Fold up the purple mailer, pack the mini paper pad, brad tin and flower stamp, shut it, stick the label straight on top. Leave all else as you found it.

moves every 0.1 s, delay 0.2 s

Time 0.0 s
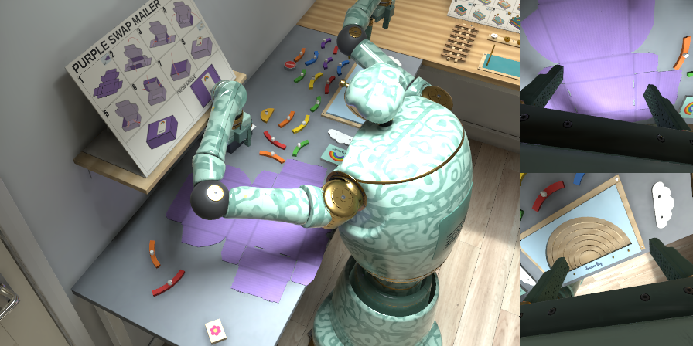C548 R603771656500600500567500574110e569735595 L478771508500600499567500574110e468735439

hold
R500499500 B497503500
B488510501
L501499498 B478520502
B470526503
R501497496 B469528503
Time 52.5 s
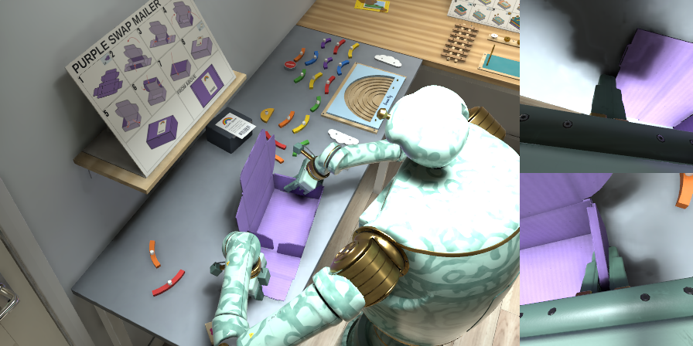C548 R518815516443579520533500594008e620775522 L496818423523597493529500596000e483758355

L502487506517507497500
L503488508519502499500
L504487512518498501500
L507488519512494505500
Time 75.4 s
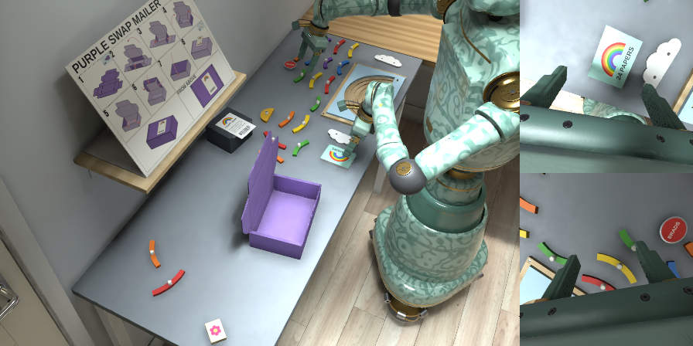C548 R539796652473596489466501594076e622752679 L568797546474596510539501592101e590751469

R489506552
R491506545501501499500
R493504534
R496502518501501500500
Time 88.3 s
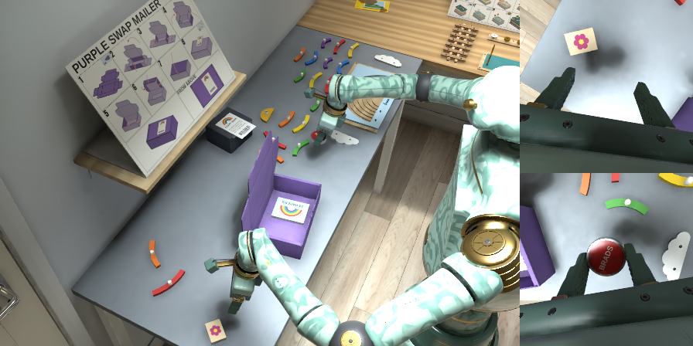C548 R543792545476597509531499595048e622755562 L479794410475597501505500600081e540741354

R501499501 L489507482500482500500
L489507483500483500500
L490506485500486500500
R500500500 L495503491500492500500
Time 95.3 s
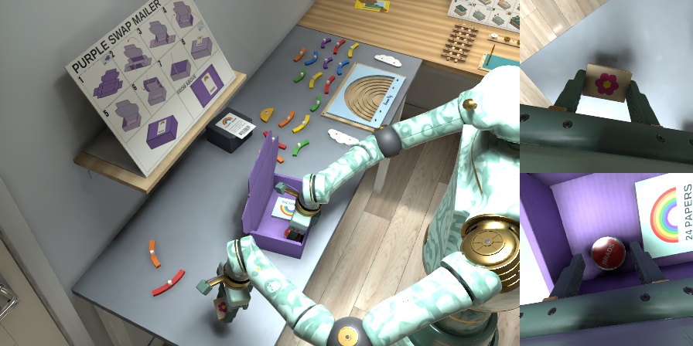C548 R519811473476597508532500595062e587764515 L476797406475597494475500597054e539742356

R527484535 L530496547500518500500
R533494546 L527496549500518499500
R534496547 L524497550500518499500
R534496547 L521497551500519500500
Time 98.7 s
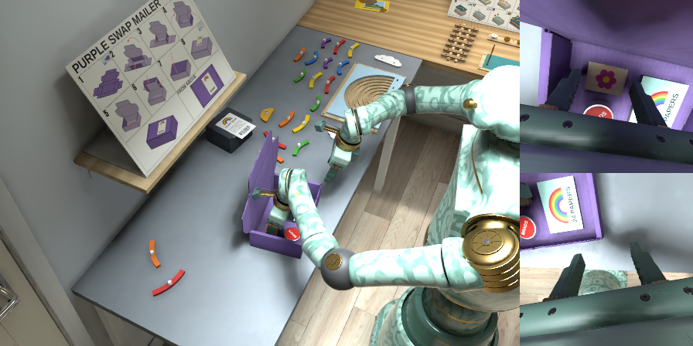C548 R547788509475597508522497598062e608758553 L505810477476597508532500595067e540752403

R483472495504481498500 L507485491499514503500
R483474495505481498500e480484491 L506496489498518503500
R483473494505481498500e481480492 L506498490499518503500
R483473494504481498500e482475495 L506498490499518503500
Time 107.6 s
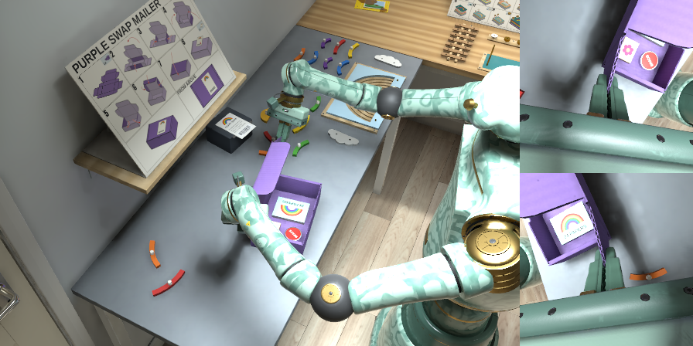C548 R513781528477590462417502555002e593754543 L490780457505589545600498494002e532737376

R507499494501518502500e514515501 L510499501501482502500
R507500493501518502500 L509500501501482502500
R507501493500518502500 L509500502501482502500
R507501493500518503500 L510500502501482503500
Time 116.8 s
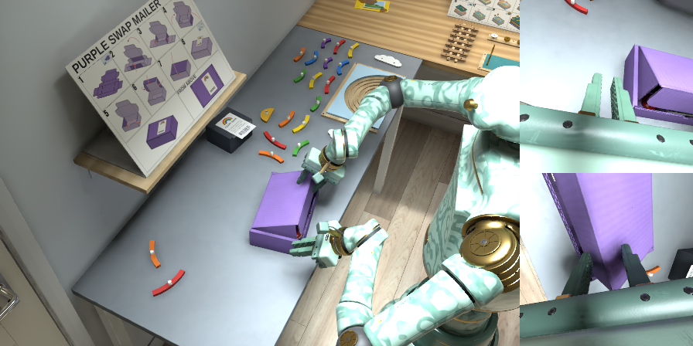C548 R530793498458590514415456528040e594748548 L517788440424560525530499595014e544752357

R505510499500500500500 L494494487494501483500
R506505498497500489517 L494494488495501485500
R508503498495500483500 L496496492497500490500
R510502497494500482514 L499498497
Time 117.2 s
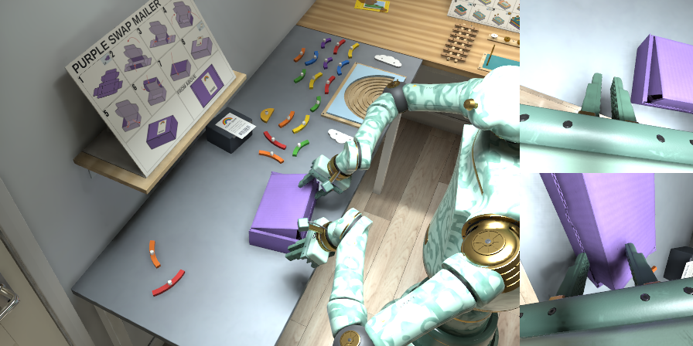C548 R532798498451586516419448527064e599753549 L515786435441578520531500595014e541743353

R512505496494500481500
R512508496495500483500
R509513497496500486500
R505516498497500489500
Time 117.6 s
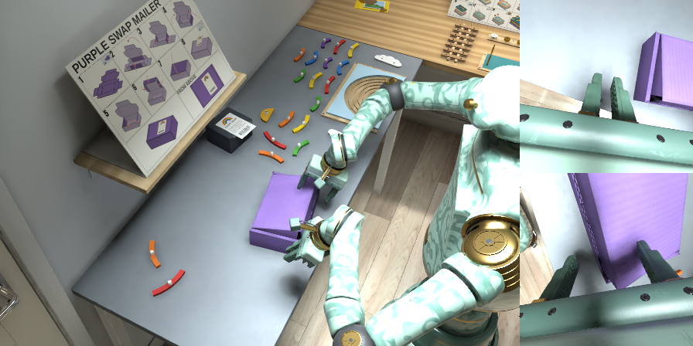C548 R536799497471595509409470530079e595750548 L514785434446582518531500595014e540740351

R503513499498500493500
R502504500
R501481500
R500460501
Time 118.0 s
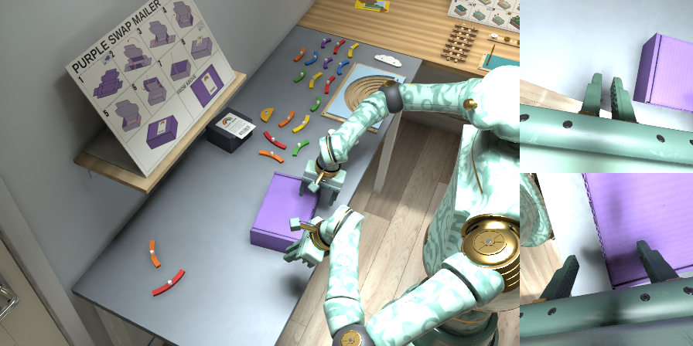C548 R538804496487599505406486531079e594750546 L514785434445582518531500595014e540740351

R500467500
R501487500
R500498500
hold
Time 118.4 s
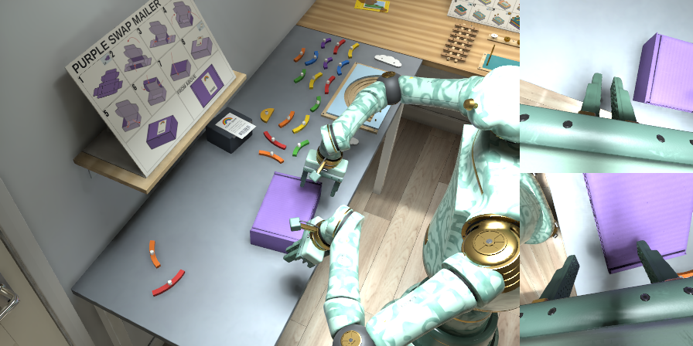C548 R538793496487599505406486531079e592744548 L514785434445582518531500595014e540740351

hold
hold
R501487500
R501477500e496488502
R500481500
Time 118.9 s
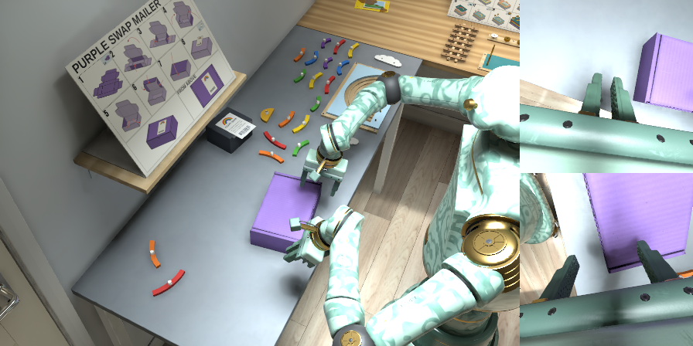C548 R538793496487599505406486531079e591743548 L514785434445582518531500595014e540740351

hold
hold
hold
B500499500
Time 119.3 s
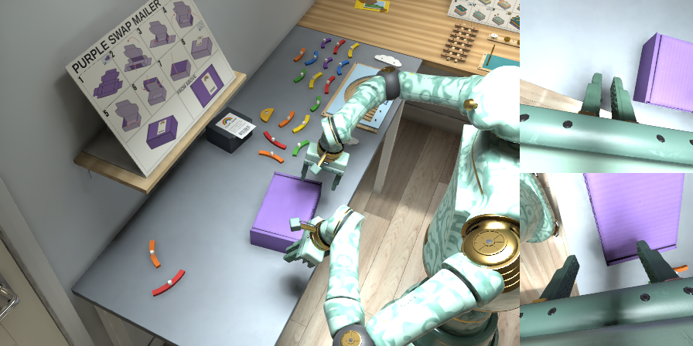C548 R538787496487599505406486531079e590740548 L514785434445582518531500595014e540740351

B500494503
B499483508
B499471515
B499460520
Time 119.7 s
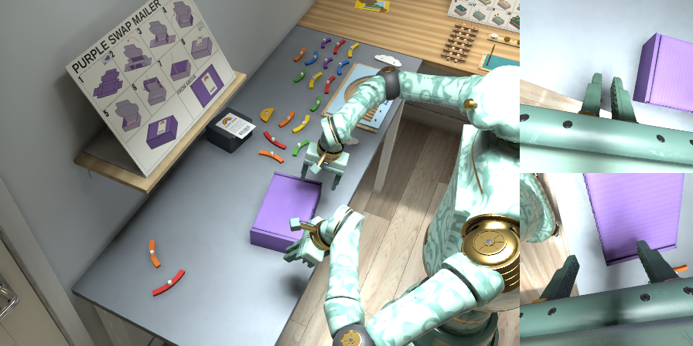C548 R538787496487599505406486531079e590740549 L514785434445582518531499595014e541740352

B500452524
B499447526
B499445527
B499445527
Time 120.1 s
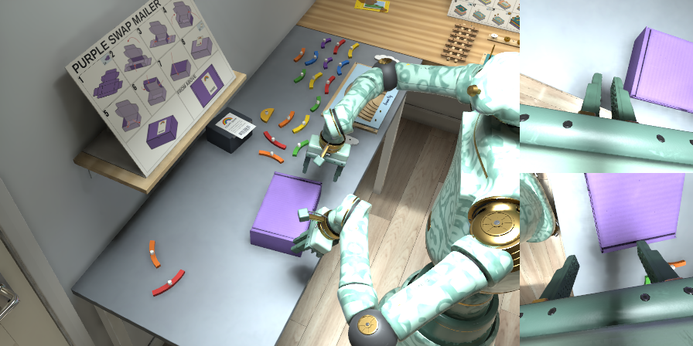C548 R540787505487599504404486525079e589740561 L520785442444582515526499597014e551740361

B500450525
L500500500 B500457522
B499465518
B499476512
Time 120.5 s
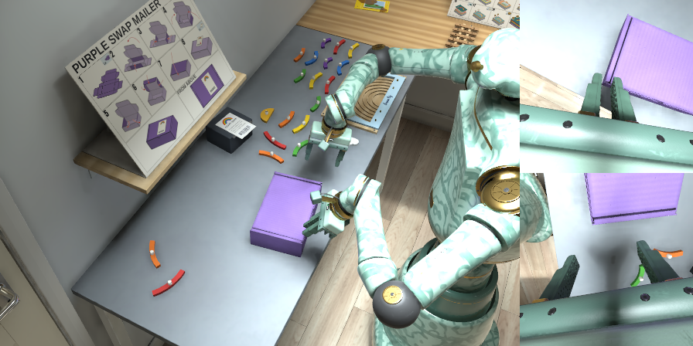C548 R543787519487599503403486518079e587740578 L527785454443582511518500598014e564740376

B500489505
hold
hold
hold
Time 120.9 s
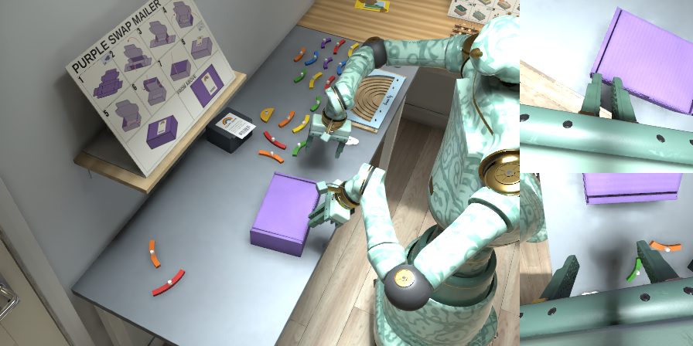C548 R544787525486599502402486514079e586740586 L531785460443582508514500599014e570740383

hold
R501499501
hold
hold
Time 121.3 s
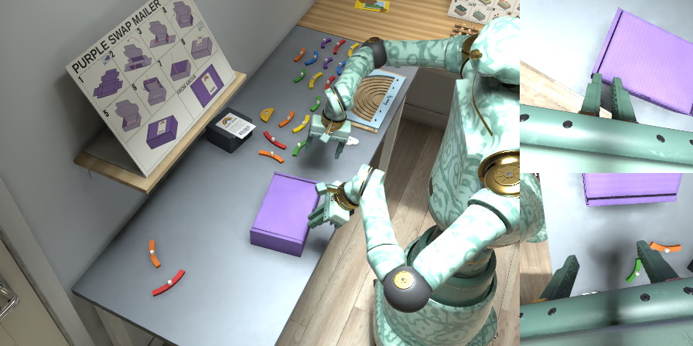C548 R543787525486599502402486514079e586740586 L530785460443582509514500599014e570740383

hold
R489500509502503506500
R477500517505507512460
R472501520506509515460
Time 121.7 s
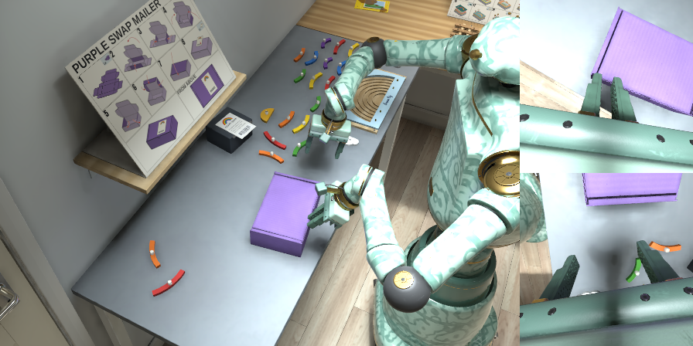C548 R543787525487599502402486514079e586740586 L530785460443582509514500599014e570740383

R472501520506509516460
R472501520506509516500
R473500520506509515500
R472500521507508516478
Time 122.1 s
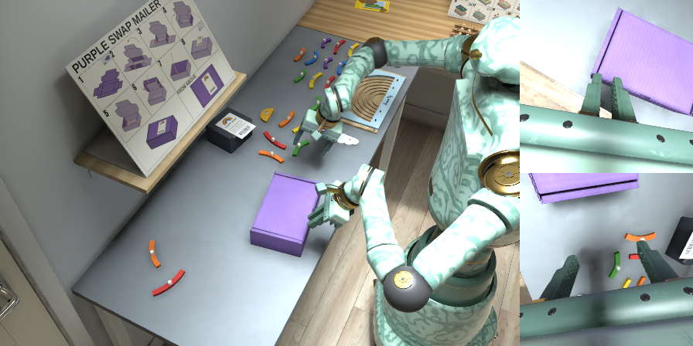C548 R532787533469594513409466523079e587741587 L530785460443582509514500599014e570740383

R472500521507508516500
R473501520506509516500
R473501520506509516500
R472501520506509516500
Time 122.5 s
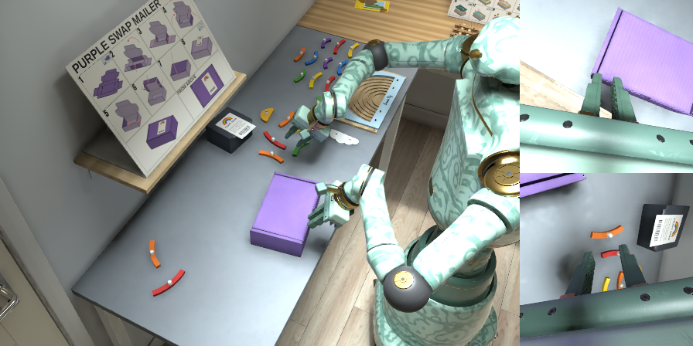C548 R521787541451583526422445529034e587743587 L530785460443582509514500599014e570740383

R471500520506508516500
R472500520506508515500
R473500520507508515500
R477500516506507514500
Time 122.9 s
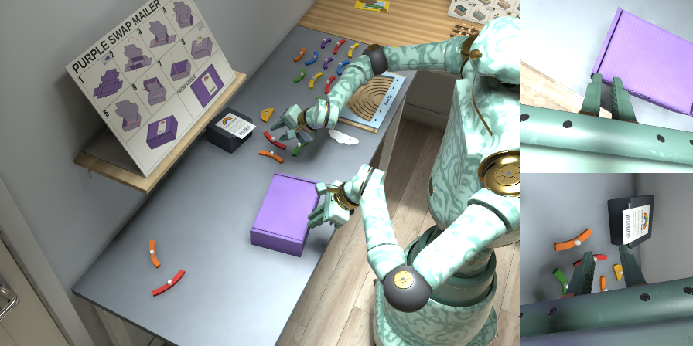C548 R509788550439568540440427532034e587745584 L530785460443582509514500599014e570740383

R481501513504506511500
R489500507502503507500
R497499503501501503500
hold
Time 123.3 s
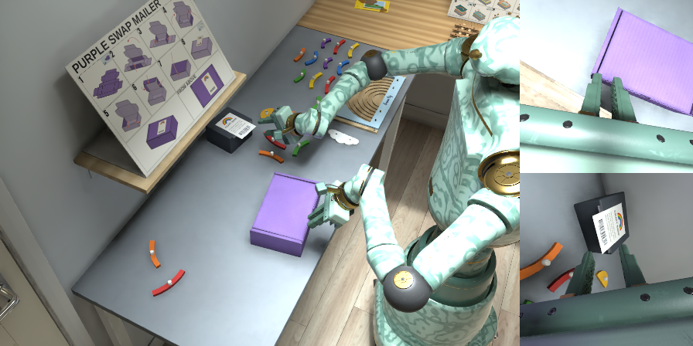C548 R499788558432552552458415531034e585747580 L530785460443582509514500599014e570740383

hold
R494515505
R487530512
R481531516
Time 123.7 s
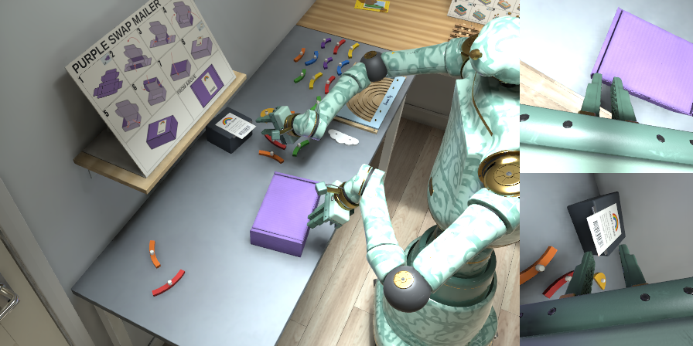C548 R498788558432550553461413531034e585747579 L530785460443582509514500599014e570740383

R479522517
R483513513
R488506510500500500466e495495493
R492498506
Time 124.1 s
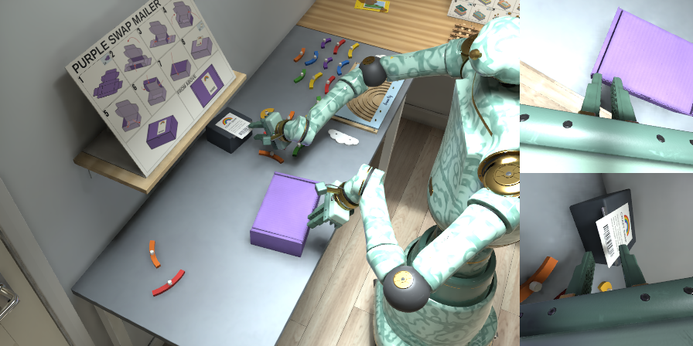C548 R491799564432550554461413531034e584749574 L530785460443582509514500599014e570740383

R496491504
R499493501
hold
hold
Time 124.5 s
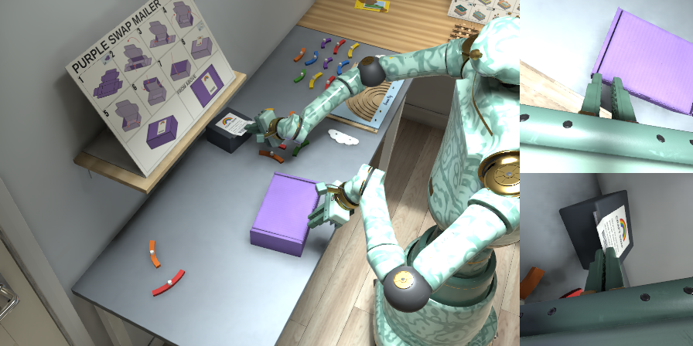C548 R486798568431549554462413530000e582747573 L530785460443582509514500599014e570740383

R503497498 L496500500497507499500
R506490496 L492501500495514497514
R512478492 L490500500494518496500
R519468487 L490500500494518496500
